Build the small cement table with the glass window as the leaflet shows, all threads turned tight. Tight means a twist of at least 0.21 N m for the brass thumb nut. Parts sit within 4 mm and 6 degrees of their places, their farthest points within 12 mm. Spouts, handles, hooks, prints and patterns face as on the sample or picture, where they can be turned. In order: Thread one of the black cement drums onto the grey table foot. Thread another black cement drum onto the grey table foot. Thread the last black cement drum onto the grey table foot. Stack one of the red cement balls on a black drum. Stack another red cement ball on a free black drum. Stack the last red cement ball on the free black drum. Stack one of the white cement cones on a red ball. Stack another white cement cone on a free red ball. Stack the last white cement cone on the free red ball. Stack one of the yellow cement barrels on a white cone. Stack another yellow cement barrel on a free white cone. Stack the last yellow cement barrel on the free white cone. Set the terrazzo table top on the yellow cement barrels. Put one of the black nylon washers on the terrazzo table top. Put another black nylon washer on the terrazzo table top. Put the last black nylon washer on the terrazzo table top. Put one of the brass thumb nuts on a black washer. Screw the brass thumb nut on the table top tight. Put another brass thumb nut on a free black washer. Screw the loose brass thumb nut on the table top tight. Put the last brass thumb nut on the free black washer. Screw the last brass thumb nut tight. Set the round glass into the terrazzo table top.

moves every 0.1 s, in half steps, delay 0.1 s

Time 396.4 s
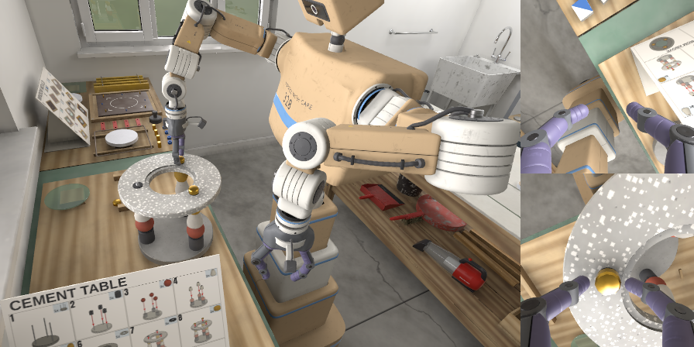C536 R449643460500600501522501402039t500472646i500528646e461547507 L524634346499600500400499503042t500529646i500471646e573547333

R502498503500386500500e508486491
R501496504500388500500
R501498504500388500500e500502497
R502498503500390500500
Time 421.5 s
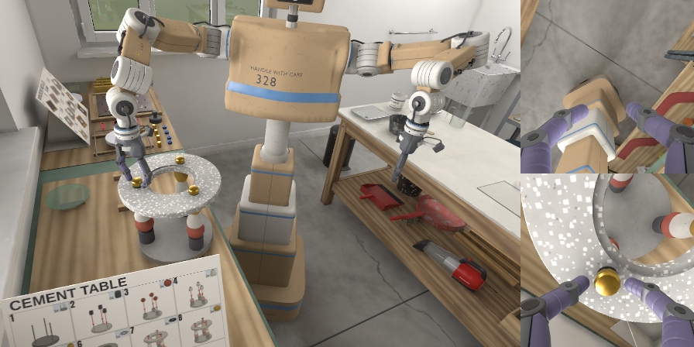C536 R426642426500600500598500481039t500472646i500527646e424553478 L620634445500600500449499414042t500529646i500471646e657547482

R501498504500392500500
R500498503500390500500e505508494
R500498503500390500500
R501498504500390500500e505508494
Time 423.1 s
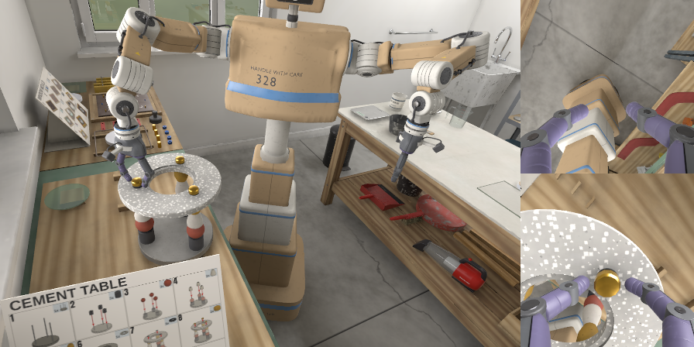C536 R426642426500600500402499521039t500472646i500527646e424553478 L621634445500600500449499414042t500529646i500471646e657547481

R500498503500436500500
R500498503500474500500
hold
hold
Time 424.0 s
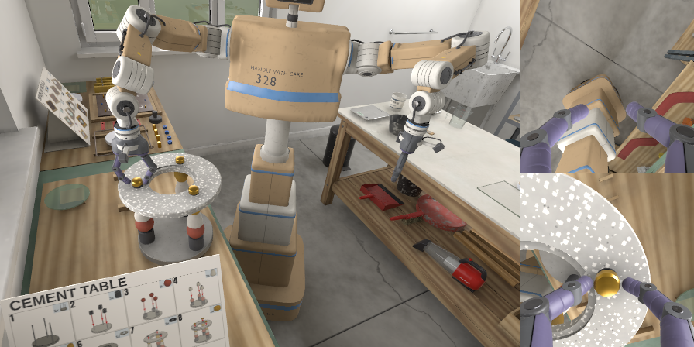C536 R426642426499600500400500492029t500477646i500523646e424552478 L621634445500600500449499414042t500529646i500471646e657547481

Rt500501500i500499500
Rt500508497i500487496
Rt500517493i500475489
Rt500520492i500471487
Rt500518493i500474488
R501496504500508500500t500519493i500474489
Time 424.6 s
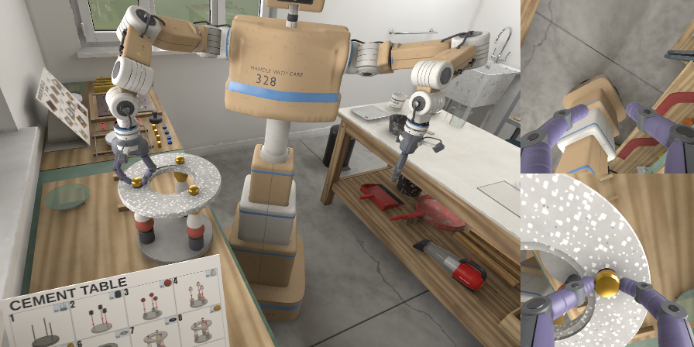C536 R426642426499600500400500492024t500479645i500520645e424552478 L620634445500600500449499414042t500529646i500471646e657547481

R500496503500544500500t500518493i500475489
R500496503499584498500t500517494i500475490
R500496503498606501500t500516494i500476490
R501496504498608501500i500477491
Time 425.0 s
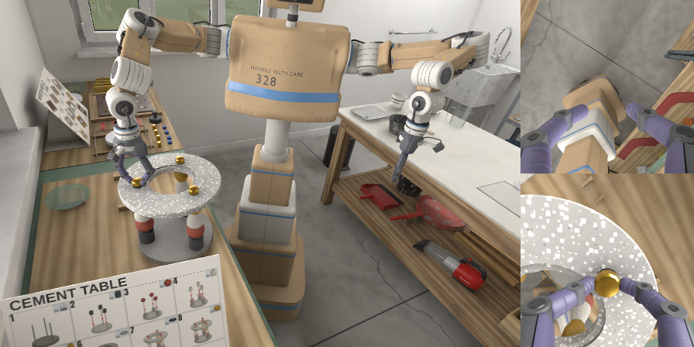C536 R426642426500600500409500541024t500479645i500520646e423555478 L621634445500600500449499414042t500529646i500471646e657547481

R501496504500608500500t500515494i500478491
R500496503500610500500
R500496503500608500500t500514495i500479492e506506495
R501496504500608500500
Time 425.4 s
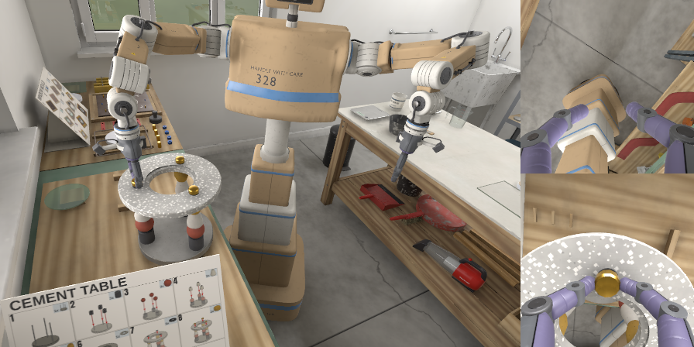C536 R426642426500600500466500594024t500480645i500520646e422558478 L621634445500600500449499414042t500529646i500471646e657547481

R501496504500608500500e510502493
R500496503500606500500i500480492e508494497
R500496503498610501500
R501496504498610501500e505502496
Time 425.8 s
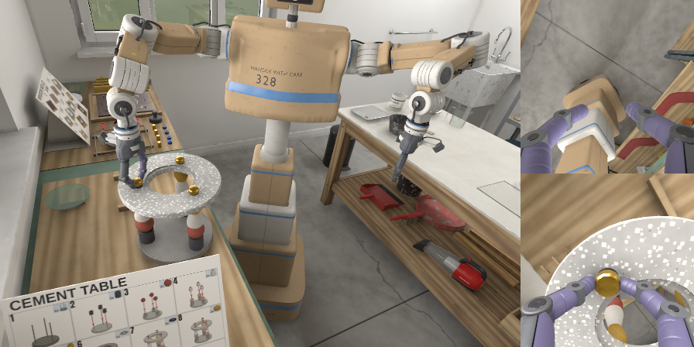C536 R426642426500600500543500590024t500480645i500520646e422558478 L621634445500600500449499414042t500529646i500471646e657547481

R501496504500610500500e506502495
R500496503500608500500e510502493
R500496503500608500500t500513496i500481493e510502493
R501496504500608500500t500512496e508502494
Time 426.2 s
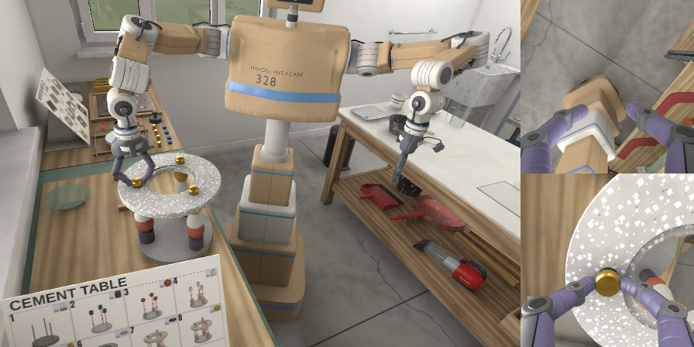C536 R425642426500600500594500533024t500480645i500520646e423558478 L621634445500600500449499414042t500529646i500471646e657547481

R501496504500610500500
R500496503498608501500i500482493e506502495
R500496503498610501500t500511496i500483494e504496499
R501496504499610498500e505500496
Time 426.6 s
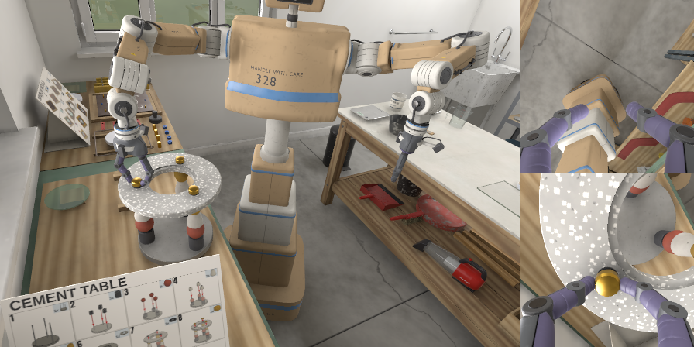C536 R426642426499600500590501456024t500479646i500520646e423558478 L620634445500600500449499414042t500529646i500471646e657547481

R500496503499610498500e508500494
R500496503500610500500i500484494
R501496504500608500500e508502494
R500496503500610500500e508496497
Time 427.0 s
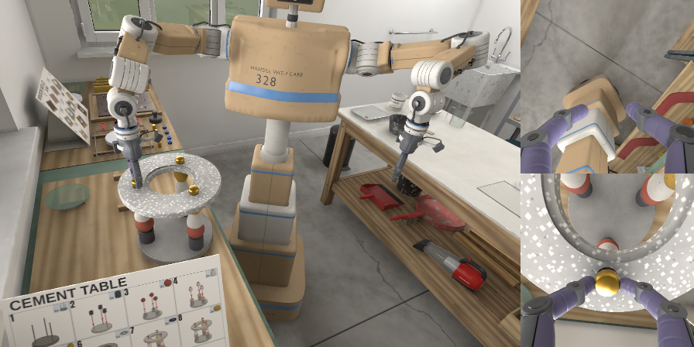C536 R426642426500600500531500405024t500479646i500520646e422558478 L621634445500600500449499414042t500529646i500471646e657547481

R500496503498608501500
R500496503498608501500e505502496
R501496504500608500500
R501496504500604500500
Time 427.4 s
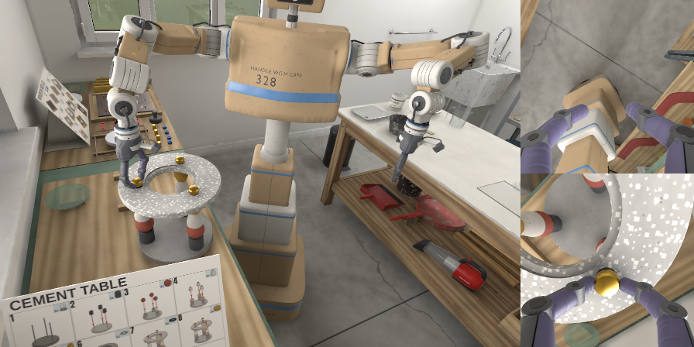C536 R426642426499600500455500411024t500479646i500520646e423558478 L621634445500600500449499414042t500529646i500471646e657547482

R500496503499566498500
R501496504499524498500
hold
hold
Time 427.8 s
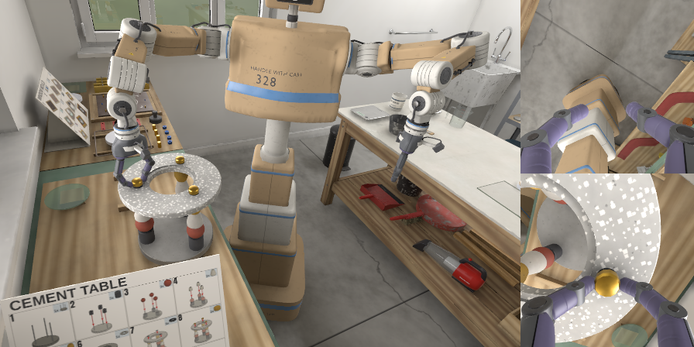C536 R426642426500600500431500428024t500479646i500520646e422560478 L620634445500600500449499414042t500529646i500471646e657547482

hold
hold
R501494504
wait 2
Rt500509497i500488496
Rt500503499i500496499
Rt500499500i500501500
Rt500497500i500503500
Rt500495500i500505500
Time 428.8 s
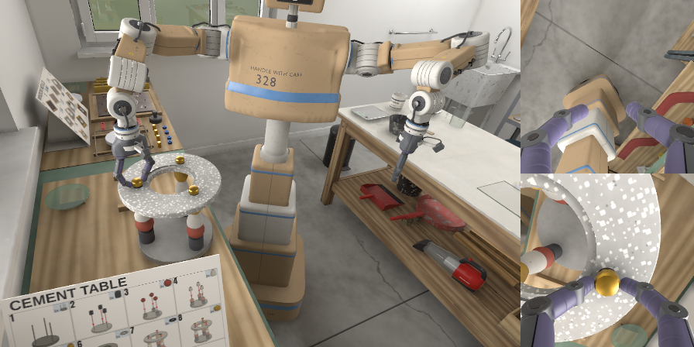C536 R426642426500600500431500428028t500477646i500522646e422559478 L620634445500600500449499414042t500529646i500471646e657547482

Rt500494500i500506500
Rt500496500i500504500
hold
hold
hold
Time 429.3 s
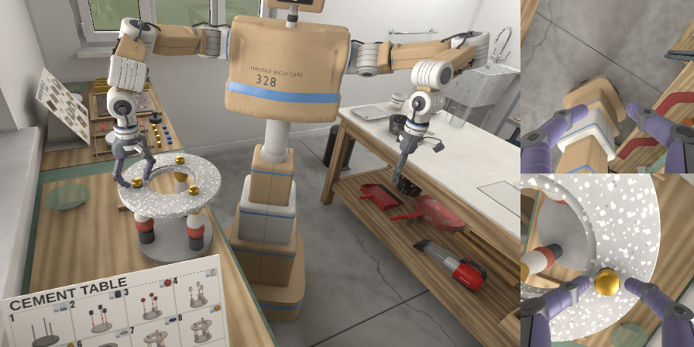C536 R426642426500600500431500428039t500472646i500527646e422559478 L621634445500600500449499414042t500529646i500471646e657547481

R501500504500494500500
R501500504500456500500e511490494
R501498504500416500500
R501496504498396501500
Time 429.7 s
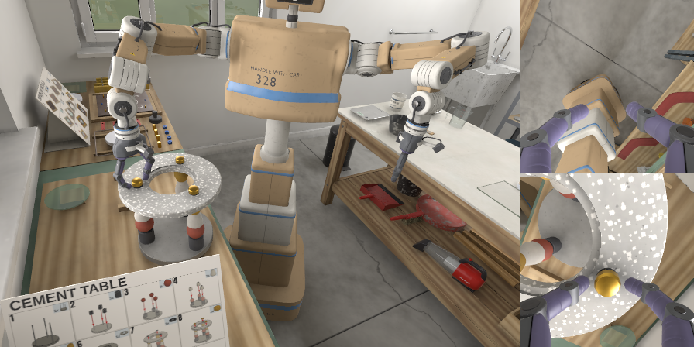C536 R426642426500600500456500410039t500472646i500527646e422557478 L620634445500600500449499414042t500529646i500471646e657547481

R501498504500392500500
R500498503500390500500
R500496503500392500500
R501498504500392500500
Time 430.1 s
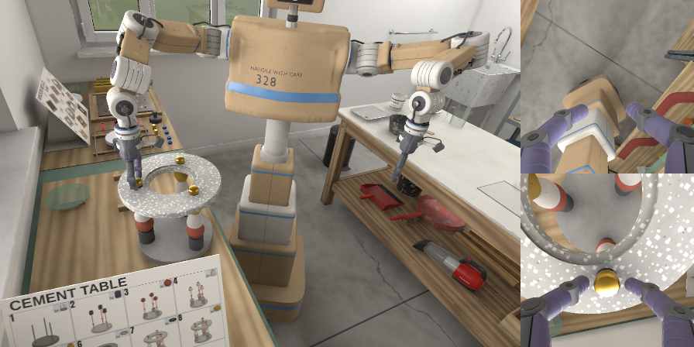C536 R426642426500600500532500405039t500472646i500527646e423555478 L621634445500600500449499414042t500529646i500471646e657547481

R500498503500390500500e510500493
R500498503500392500500
R501498504500394500500e506502495
R501496504500390500500e505504496
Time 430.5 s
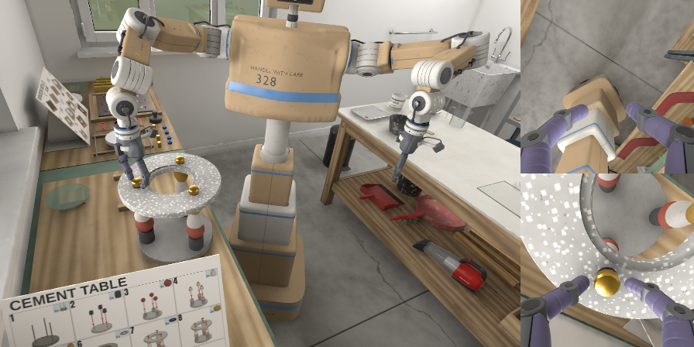C536 R426642426500600500590500457039t500472646i500527646e424554478 L621634445500600500449499414042t500529646i500471646e657547481

R499498506500392500500
R500498503500392500500e506502495
R500498503500390500500e507508492
R500498503500392500500
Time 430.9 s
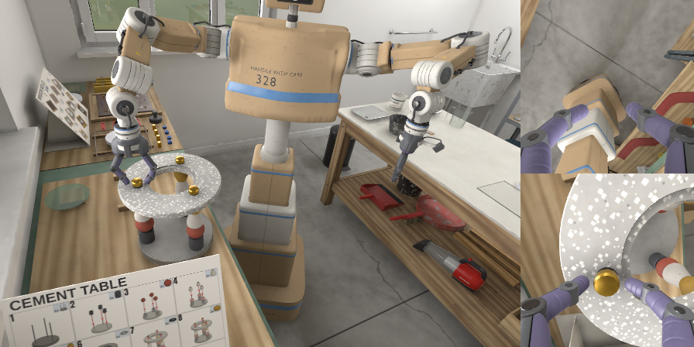C536 R426642426500600500594500535039t500472646i500527646e423554478 L621634445500600500449499414042t500529646i500471646e657547481

R501498504500392500500e506502495
R501496504500390500500e505504496
R501498504500390500500e504510495
R501498504500392500500
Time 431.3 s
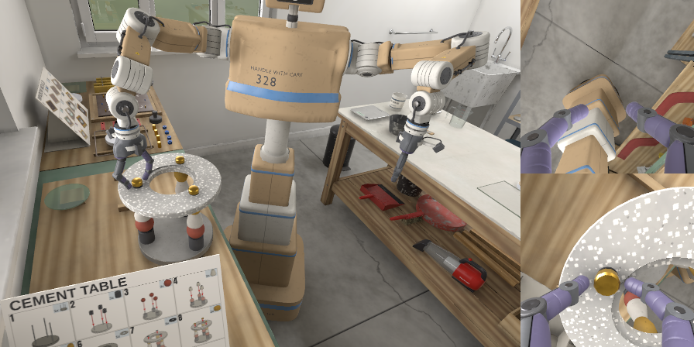C536 R426642426500600500542500591039t500472646i500527646e423554478 L621634445500600500449499414042t500529646i500471646e657547481

R500498503500390500500e506502495
R500496503498390501500e503502498
R501498504500390500500
R500496503500390500500e506502495
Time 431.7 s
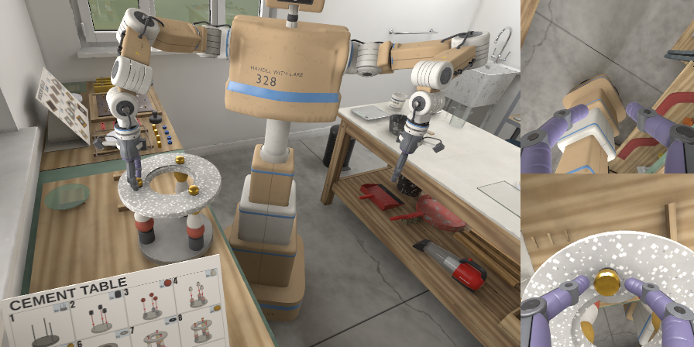C536 R426642426500600500465500594039t500472646i500527646e424554478 L621634445500600500449499414042t500529646i500471646e657547481

R500496503500390500500e504510495
R498498504500390500500
R501498504500390500500e506502495
R501496504500392500500
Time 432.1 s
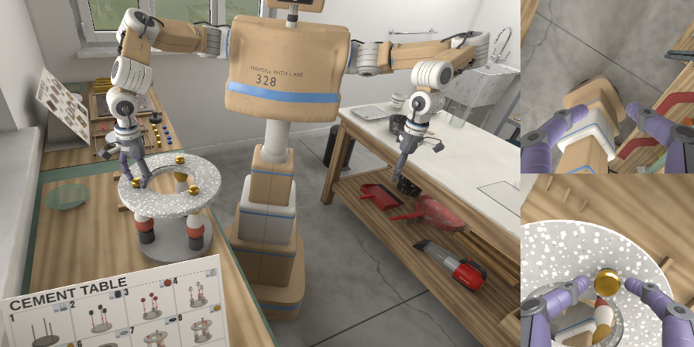C536 R426642426500600500408500540039t500472646i500527646e423554478 L620634445500600500449499414042t500529646i500471646e657547481

R501498504500398500500
R500498503500434500500
hold
hold
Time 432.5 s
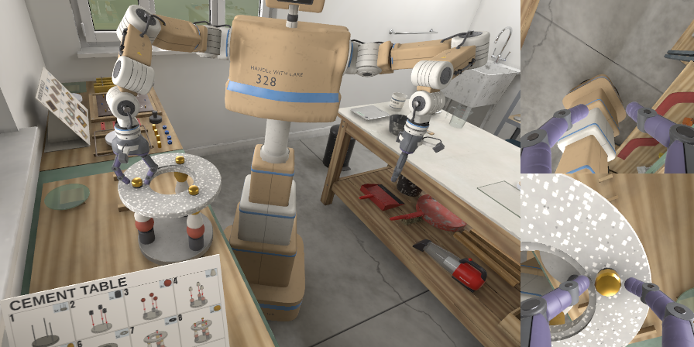C536 R426642426500600500400500492039t500472646i500527646e424552478 L621634445500600500449499414042t500529646i500471646e657547481

hold
R501498504500500500500
Rt500505500i500495500
hold
Rt500505500
Rt500505500i500495500
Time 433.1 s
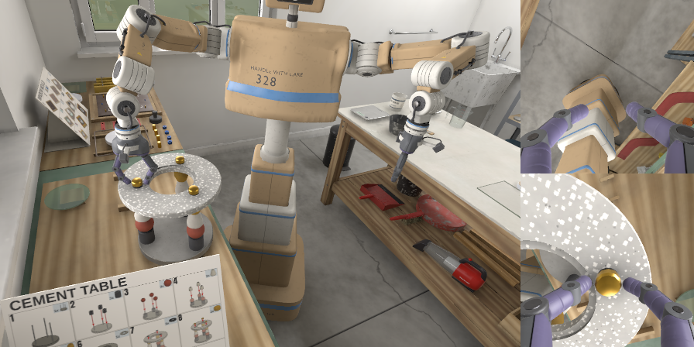C536 R426642426499600500400500492031t500476646i500524646e424552478 L621634445500600500449499414042t500529646i500471646e657547481

Rt500503499i500496499
Rt500509497i500485495
Rt500515494i500475490
Rt500516493i500474489
R500496503500508500500t500517494
R500496503500544500500t500516494i500476490
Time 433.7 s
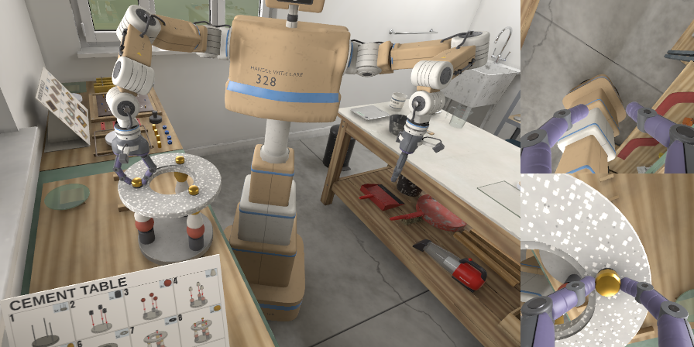C536 R426642426500600500400500492024t500480645i500521646e424552478 L620634445500600500449499414042t500529646i500471646e657547481

R500496503499584498500i500477491
R500496503497602500500t500515495
R501496504498608501500t500514495i500478492
R501496504500608500500i500479492
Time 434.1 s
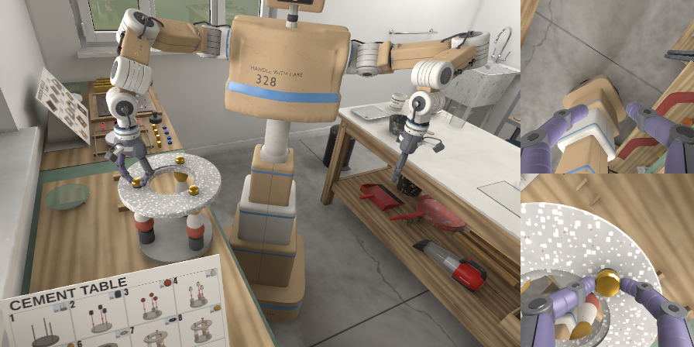C536 R426642426500600500413500550024t500480645i500520646e422556478 L620634445500600500449499414042t500529646i500471646e657547481

R501496504500608500500t500513495i500480492
R501496504500606500500t500512496i500481493e508510491
R501496504500608500500e510502493
R501496504500610500500i500482494
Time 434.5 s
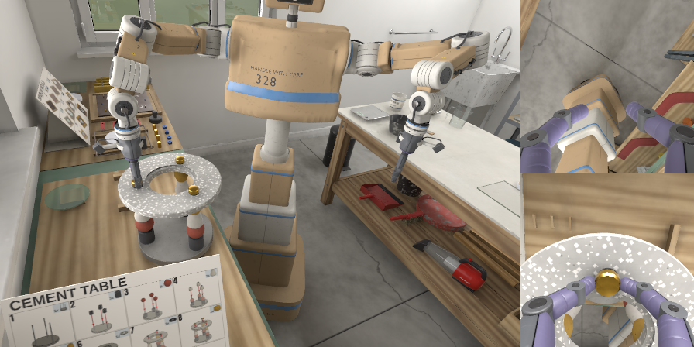C536 R426642426500600500475500597024t500480646i500520646e422558478 L620634445500600500449499414042t500529646i500471646e657547482

R501496504500608500500t500511496i500483494e510502493
R501496504500608500500i500484494
R501496504500608500500e508496497
R501496504500608500500t500510496
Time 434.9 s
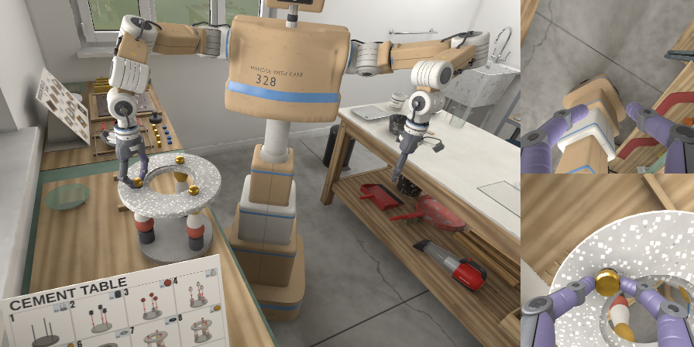C536 R426642426500600500551500586024t500480646i500520646e422558478 L620634445500600500449499414042t500529646i500471646e657547482

R501496504500608500500e508500494
R501496504500610500500e508500494
R501496504498608501500e506500495
R501496504498608501500t500512496i500483494e506502495
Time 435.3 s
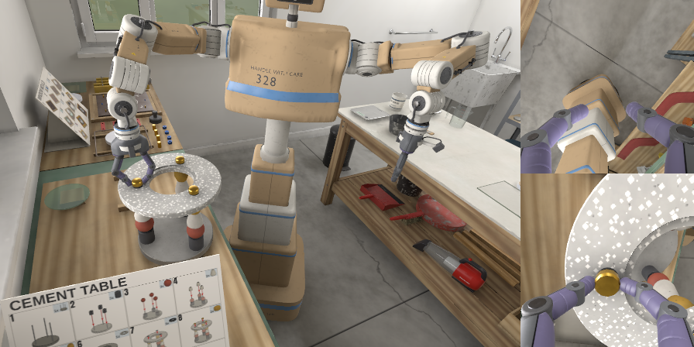C536 R426643426500600500597500524024t500479646i500520646e422558478 L620634445500600500449499414042t500529646i500471646e657547481

R501496504499608498500e506500495
R501496504499608498500
R501496504500610500500e508502494
R501496504500610500500
